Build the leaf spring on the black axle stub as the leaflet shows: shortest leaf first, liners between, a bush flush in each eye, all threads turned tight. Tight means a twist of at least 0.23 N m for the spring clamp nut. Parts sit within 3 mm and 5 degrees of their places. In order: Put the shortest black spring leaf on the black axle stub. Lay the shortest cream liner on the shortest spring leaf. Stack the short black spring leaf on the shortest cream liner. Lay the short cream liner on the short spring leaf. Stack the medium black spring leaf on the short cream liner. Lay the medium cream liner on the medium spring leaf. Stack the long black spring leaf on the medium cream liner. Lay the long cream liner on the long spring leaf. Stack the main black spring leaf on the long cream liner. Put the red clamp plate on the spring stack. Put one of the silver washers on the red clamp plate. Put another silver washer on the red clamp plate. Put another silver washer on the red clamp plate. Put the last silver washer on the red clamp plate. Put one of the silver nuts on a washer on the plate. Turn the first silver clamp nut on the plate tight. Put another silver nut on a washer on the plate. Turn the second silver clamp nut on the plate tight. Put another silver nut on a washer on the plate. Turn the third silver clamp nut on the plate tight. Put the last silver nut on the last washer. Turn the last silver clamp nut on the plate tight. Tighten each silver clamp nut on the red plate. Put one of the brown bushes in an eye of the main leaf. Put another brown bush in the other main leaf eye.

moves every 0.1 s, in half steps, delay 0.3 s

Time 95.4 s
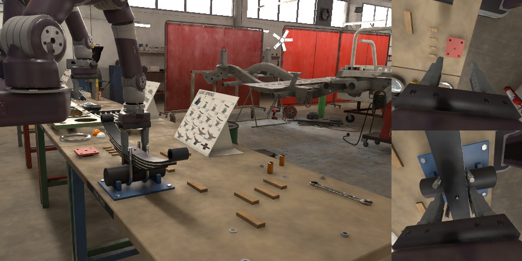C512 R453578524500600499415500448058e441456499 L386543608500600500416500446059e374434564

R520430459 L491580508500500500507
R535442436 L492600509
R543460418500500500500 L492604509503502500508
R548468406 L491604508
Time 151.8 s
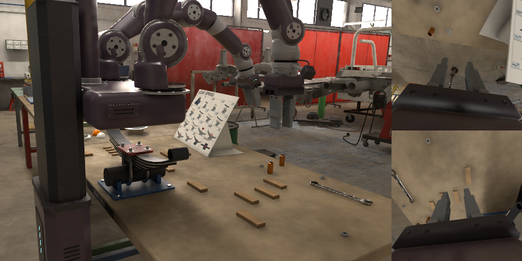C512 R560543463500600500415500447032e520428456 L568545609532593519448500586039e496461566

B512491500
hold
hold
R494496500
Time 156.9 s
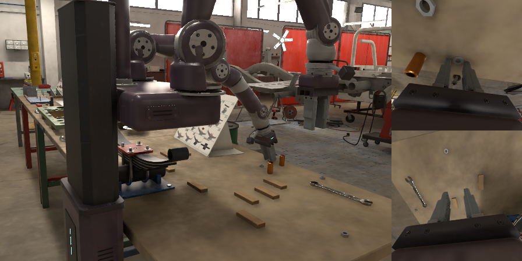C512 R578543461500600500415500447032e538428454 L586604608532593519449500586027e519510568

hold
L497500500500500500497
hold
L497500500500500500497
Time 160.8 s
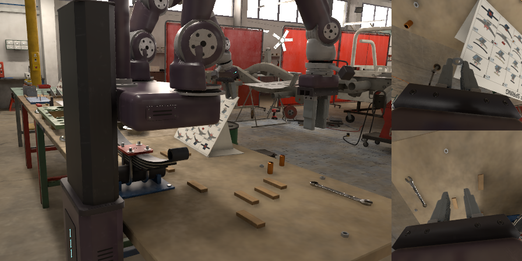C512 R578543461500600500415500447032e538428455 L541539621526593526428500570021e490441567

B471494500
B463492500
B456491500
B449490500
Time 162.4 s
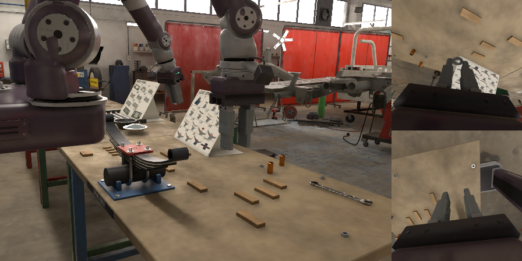C512 R517543404500600500415500447032e474428394 L480539563526593526428500570021e426441507

B447489500
B454491500
B461492500
B469494500
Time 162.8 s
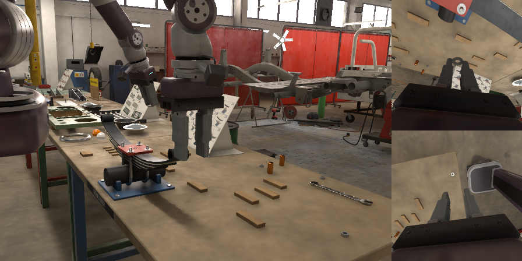C512 R497543386500600500415500447032e456428377 L461539545526593527428500570021e408441490

B476495500
B486497500
hold
hold
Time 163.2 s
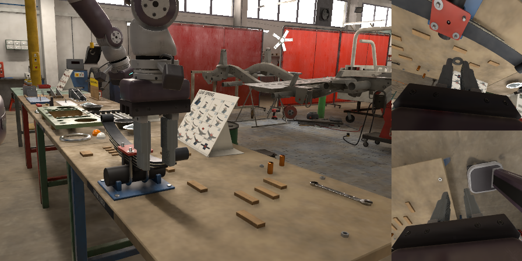C512 R486543375500600500415500447032e446428368 L449539534526593527428500570021e398441481

hold
L497528500 B500500500
L493556495
L491586492
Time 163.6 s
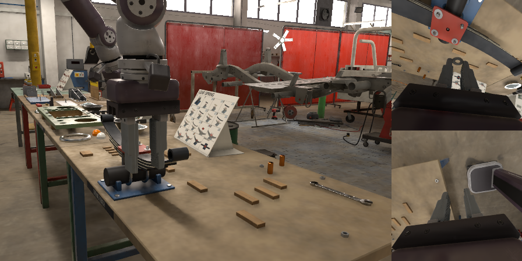C512 R484543373500600500415500447032e445428367 L448539533526593527428500570021e396441479

L493600495500500500497
L496596495501498502497
L496574495503498500497
L496540495502500499500
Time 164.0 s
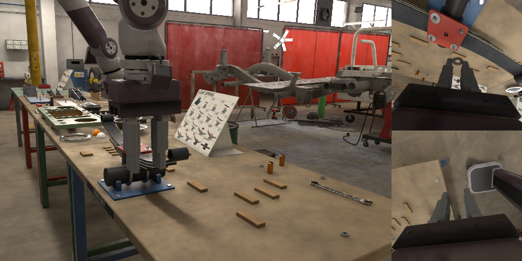C512 R484543373500600500415500447032e444428367 L447553532526593526428500570021e401450484

hold
L496498498
hold
hold
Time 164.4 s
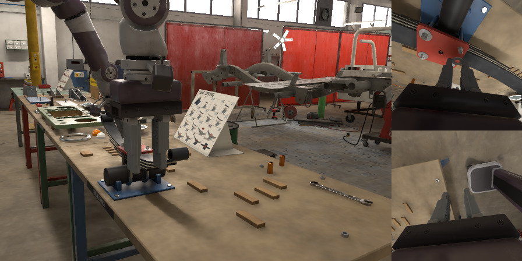C512 R485543373500600500415500447032e444428367 L447566532525593527428500569021e403457487

hold
L493500495
L488504489
L484506487
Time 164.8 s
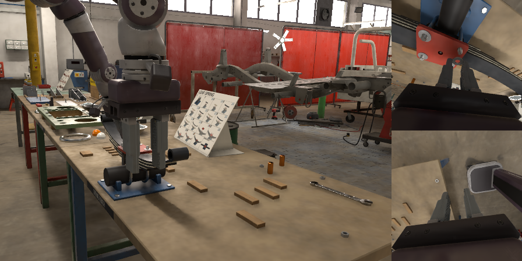C512 R484543373500600500415500447032e444428367 L447566532526593527428500569021e403457487

L485508489
hold
hold
hold
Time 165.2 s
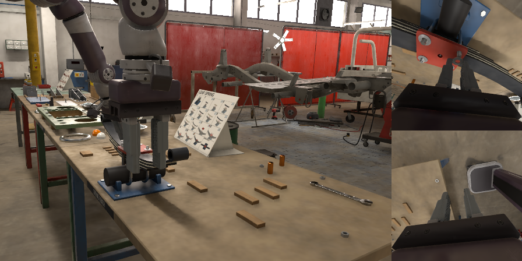C512 R484543373500600500415500447032e444428367 L445567530526593527428500569021e403457486

L499500498
L496504498502500499500
L496508498
L497512500
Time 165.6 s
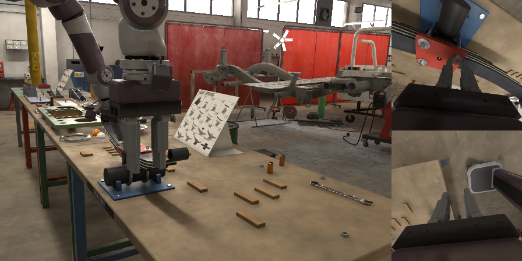C512 R484543373500600500415500447032e445428367 L444568530526593527428500569021e403457486

L499514498
L499514498
L499508498
hold
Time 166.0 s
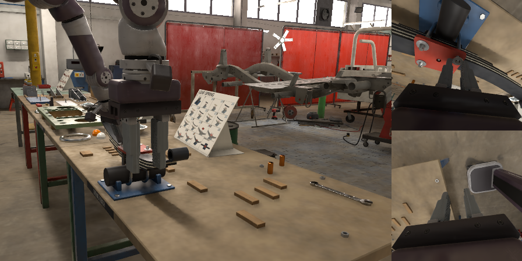C512 R484543373500600500415500447032e444428367 L444570530526593527428500569021e403459487

L496500498500500500497
L497500500500500500497
hold
hold
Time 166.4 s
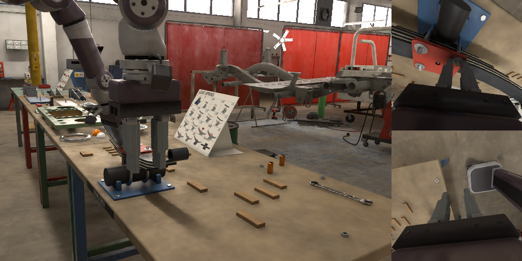C512 R484543373500600500415500447032e445428367 L444571530526593527428500569021e404460487

L497500500500500500511
hold
hold
hold
R504494505502504499500 L497488497500498500500
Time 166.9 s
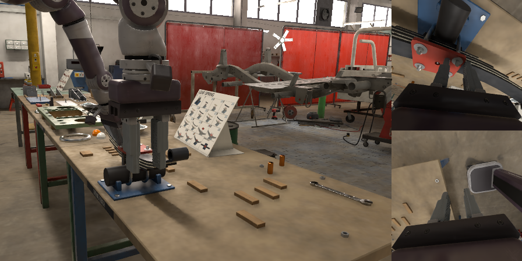C512 R484543373500600500415500447032e445428367 L444571530526593527428500569032e404460487

R513484518502512496500 L497468497497492500500
R530496538503524495500 L487456490492474497500
R547526557505536490500 L468460478481448493500
R558552571507546489503 L456466467474428491500
R562558576511548488500 L452470462474420491500
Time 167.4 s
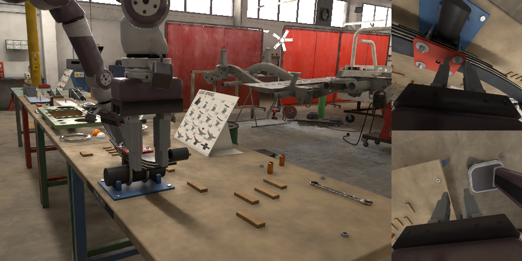C512 R486542375501600501413501450032e444428367 L444569530526593527426500568032e403458486

R562558576514548488500 L450470464475418492500
R562558576514550488500 L447468463475418495500
R562558576515550490500 L449468462475418495500
R562558576516548488500 L449470462478418495500
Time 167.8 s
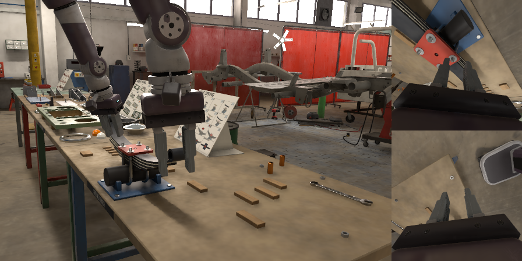C512 R499551390509600504402510482035e456438377 L435561523519596522403515521032e397447481

R562558576518548490503 L449470462479416497500
R561558577519546492500 L449468462480416498500
R561558577522546492500 L449468462482416500500
R562558576522546492500 L449468462481416503500
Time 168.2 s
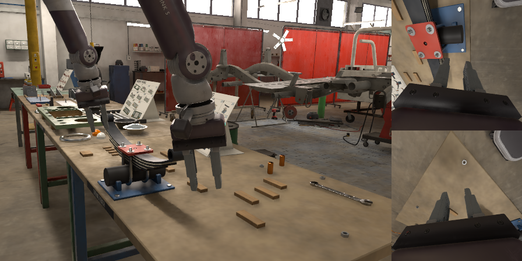C512 R512564406518598508403516518035e466452386 L425555516512598515409517461032e391440477

R562556576523546493500 L451468461483418504500
R562556576525546495500 L451468461485418505500
R561556577526546496500 L454472465488424505500
R561558577527546495500 L462476472490438506500
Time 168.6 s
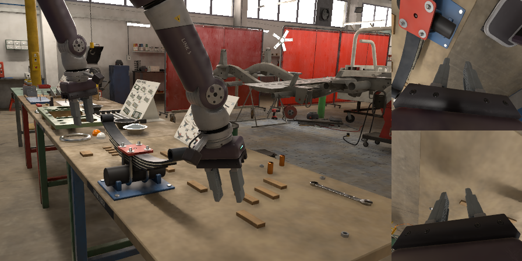C512 R525577422526596514415515550038e472468395 L415548508506600508448509415032e386434472

R554552569526540496503 L476484481492458507500
R545542556521532497500 L487492490
R531526536514522498500
R513510515507510496500 L497498497500500500500
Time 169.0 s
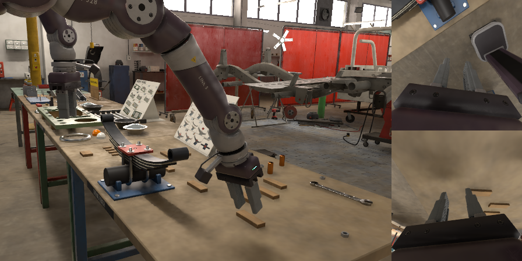C512 R538589438533592520436506577038e476489401 L406543501501600501493501400032e381430469

hold
hold
hold
hold
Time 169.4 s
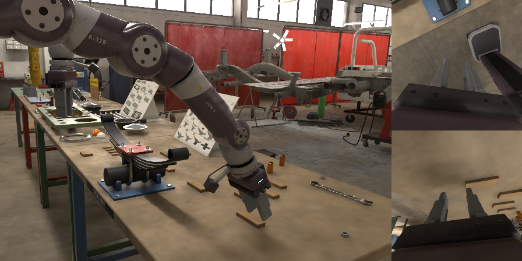C512 R543594444537590523447500585041e476497402 L406543501500600500499500400032e381429468

hold
hold
hold
hold
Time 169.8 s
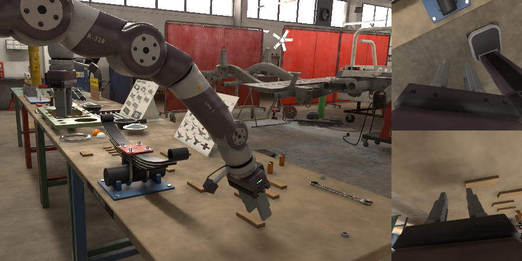C512 R543594444537590523447500585041e476497402 L406543501500600500499500400032e381429468

L497500497
hold
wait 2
B501501500
B506503500
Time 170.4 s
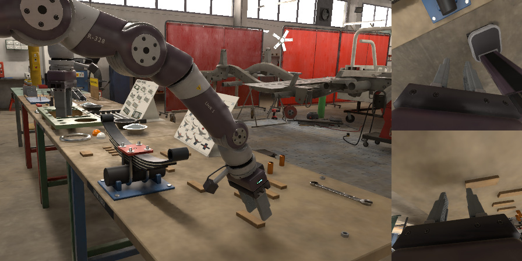C512 R543594444537590523447500585041e476497402 L405543501500600500498500400032e381430468

B513505500
B521508500
B529512500
B536515500
R501500502 B541517499
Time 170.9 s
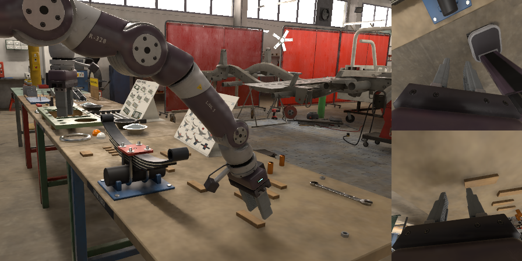C512 R544593446537590523447500585041e477498404 L406543502500600501499501400032e383430471

B547519499
B552521500
B557523500
B561525499
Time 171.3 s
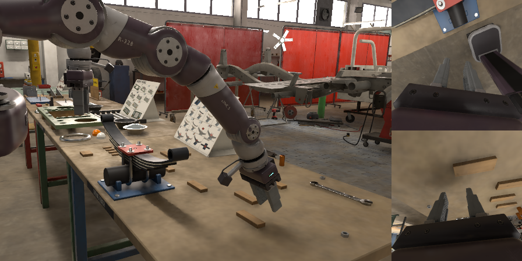C512 R555594460537590523447500585041e489498421 L417543517500600500498500400032e395430487

B564526499
B566527500
B568528500
B568528499
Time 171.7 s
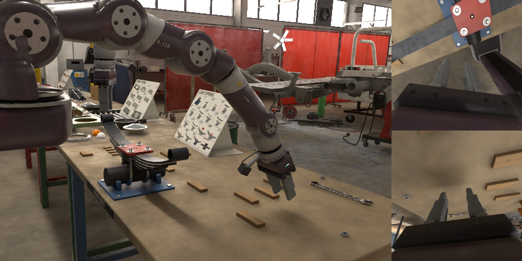C512 R568594478537590523447500585041e501498436 L431543535500600500498500400032e406430503

B567527499
B566527499
B564526500
B561525500
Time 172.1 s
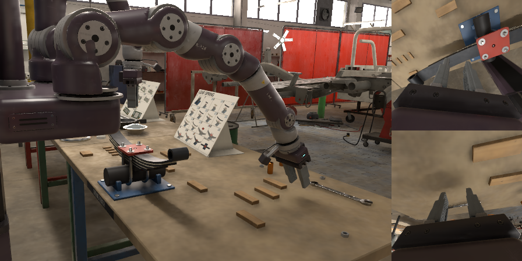C512 R586594502537590523447500585041e518497460 L448543559499600500498500400032e424430527

B557523500
B553522499
B548520499
B542517500
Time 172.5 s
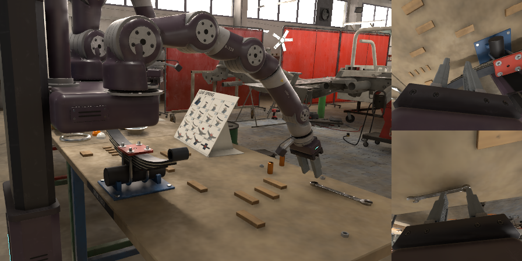C512 R603594525537590523447500585041e535497483 L466543583499600500498500400032e441429550

B536514500
B530512500
B522509500
B515506500
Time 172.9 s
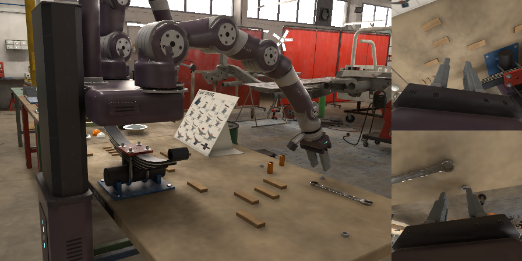C512 R617594544537590523447500585041e551497504 L480543602500600500498500400032e456429571

B507503500
hold
hold
hold
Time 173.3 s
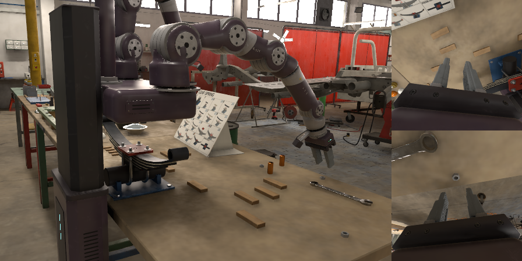C512 R623594551537590523447500585041e555497509 L485543609499600500498500400032e460429576

hold
hold
L500498500
hold
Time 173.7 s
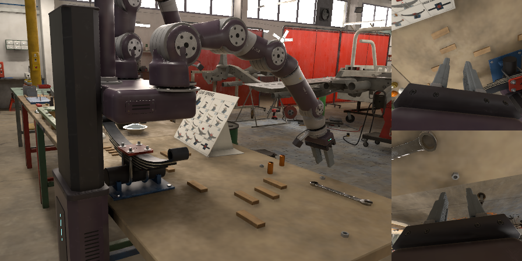C512 R623594551537590523447500585041e555497510 L485543609500600500498500400032e461430577

hold
hold
hold
hold
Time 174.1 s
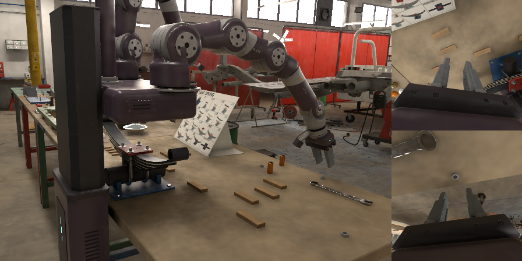C512 R623594551537590523447500585041e555497510 L485543609500600500498500400032e461429577

hold
hold
hold
hold
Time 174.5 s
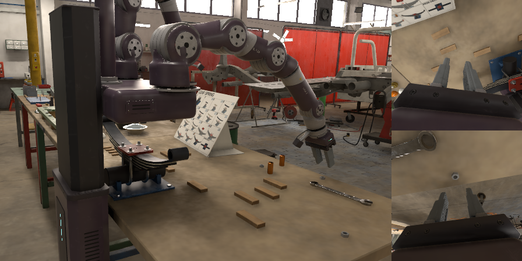C512 R623594551537590523447500585041e555497510 L485543609500600500498500400032e461429577

R496524498500492500497
R494548500500484500500
R493558498500484500497
R494546500500488500500
R496532498500494500497
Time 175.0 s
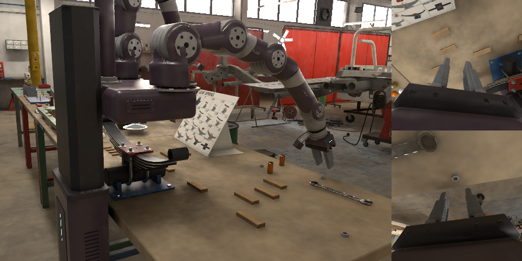C512 R622599551536590524443500582038e555502509 L485543609500600500498500400032e461429577

R499516498
R499506498
hold
hold
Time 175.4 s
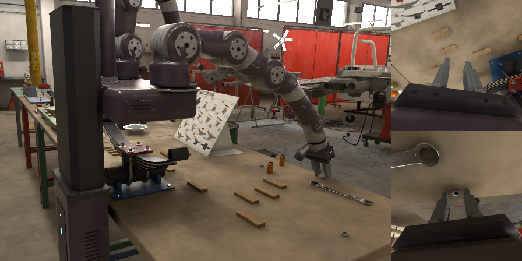C512 R622606551534590526439500579032e555510508 L485543609500600500498500400032e461429577

hold
R497500500
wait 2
R499498498
hold
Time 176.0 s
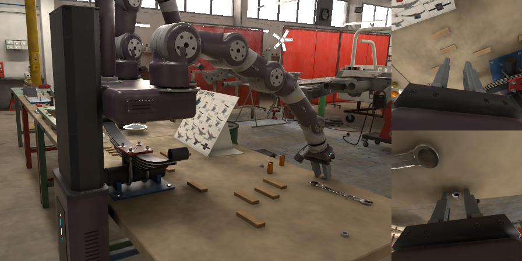C512 R622607551534590526439500579032e554512508 L485543609500600500498500400032e461429577

hold
R499500498
R499502498
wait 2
R500500497
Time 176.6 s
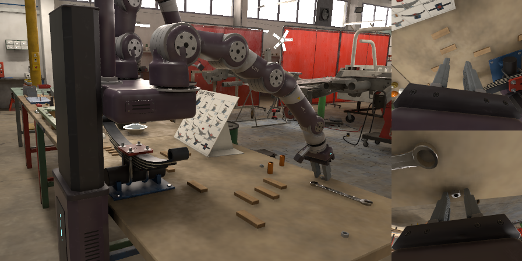C512 R622607551534590526439500579032e554512508 L485543609500600500498500400032e461429577

R502498499500500500468
hold
hold
hold
hold
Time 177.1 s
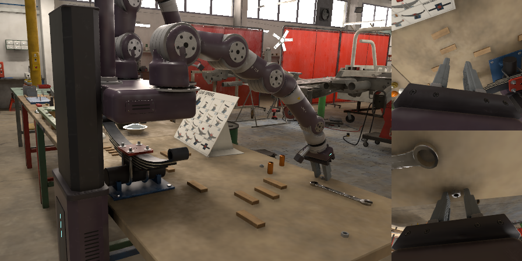C512 R622607551534590526439500579016e554513508 L485543609500600500498500400032e461430577

R499498498
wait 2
R499474498
R494448500
R478426508500498500500
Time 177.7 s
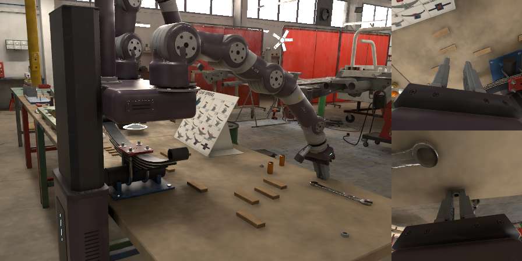C512 R622607552534590526439500579016e554513508 L485543609500600500498500400032e461429577

R455422518499494498500
R434430530497492500500
R421442536496490501500
R415450539497488500500
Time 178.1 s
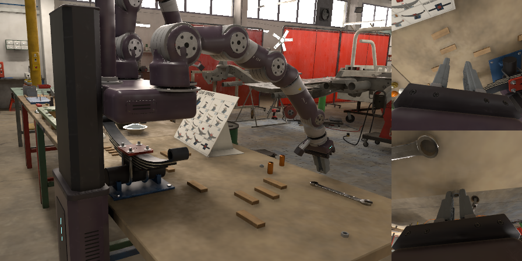C512 R621599552534590527438500579016e555502509 L485543609499600500498500400032e461429577

R413450540497488500500
R412450541498488501500
R412450541500486503500
R412450541501486502500
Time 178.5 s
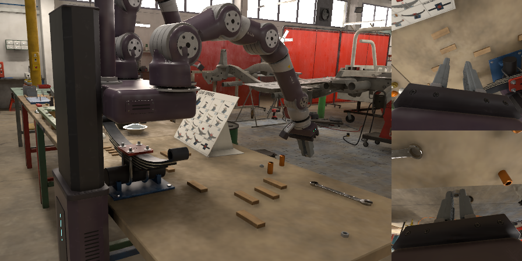C512 R604585560534590528432503573016e546479516 L485543609499600500498500400032e461430577

R413450540503486503500
R412450541503486503500
R415452539501488504500
R429460534500490503500
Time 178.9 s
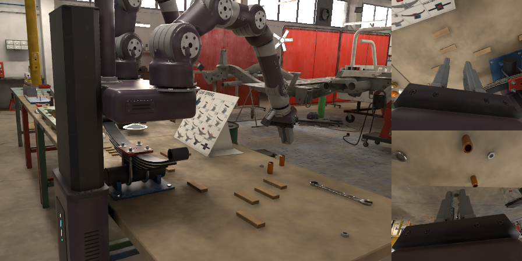C512 R589576568531590530426503568016e539470519 L485543609499600500498500400032e461430577

R446470526501492502500
R468482515501494502500
hold
hold
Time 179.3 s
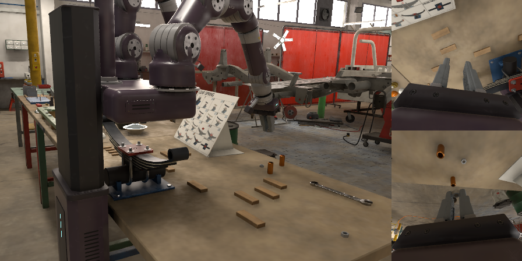C512 R573567576527590534421501561016e530460522 L485543609500600500498500400032e461430577

hold
B498500500
B492502500
B484504500
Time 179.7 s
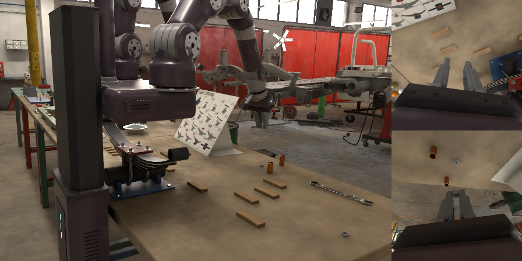C512 R569565578526590535419500559016e528458522 L485543609500600500498500400032e461430577

B475505500
B466507500
B458509500
B451511500
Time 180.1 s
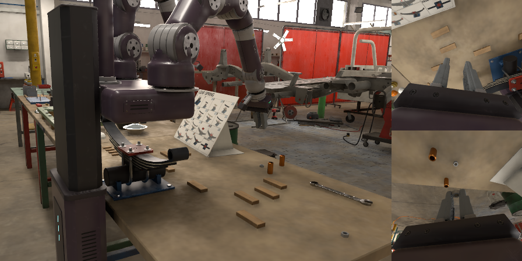C512 R567565577525590535419500559016e525458521 L483543608499600500498500400032e457429576

B445512500
B439513500
B435513500
B431514499
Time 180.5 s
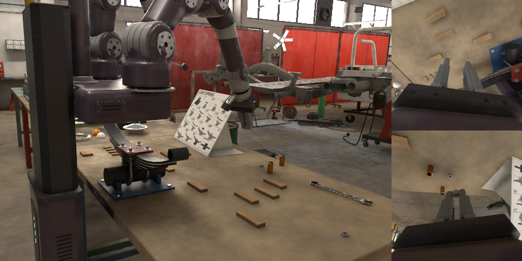C512 R547565570525590535419500559016e503458514 L464543601500600500498500400032e436429568

B429515499
B428516500
B429515500
B429515500
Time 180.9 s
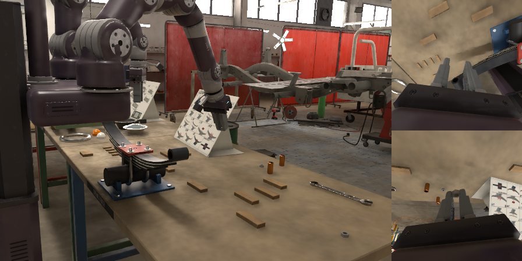C512 R521565560526590535419500559016e476458504 L437543592499600500498500400032e409429558

B432514500
B435514500
B440513500
B445512500
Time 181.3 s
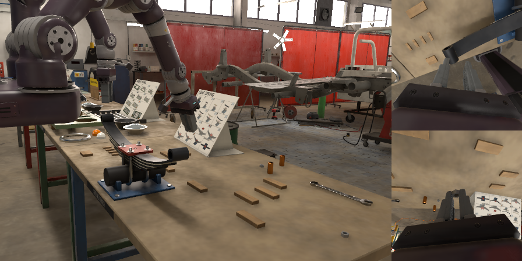C512 R496565552526590535419500559016e455458496 L412543583500600500498500400032e388430551

B452510500
B459508500
B468507500
B476505500
